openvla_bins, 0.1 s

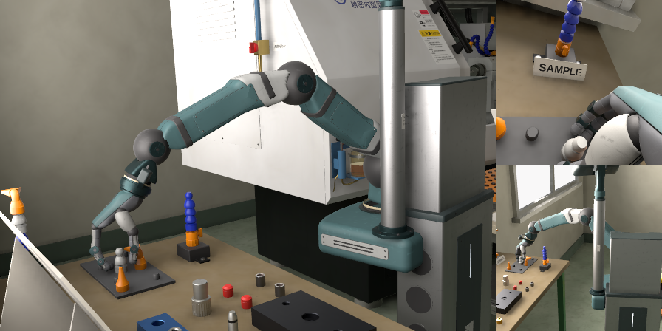R -257 190 1129, 24 97 -9, -97 25 6, 36, tips 15 21 124, 22 72 126, 4 72 126. Base. Camera 415, -5 -98 -19

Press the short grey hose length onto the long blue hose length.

128 128 128 128 128 128 67 128 128 127 128 128 128 128 128 128 128 128 128
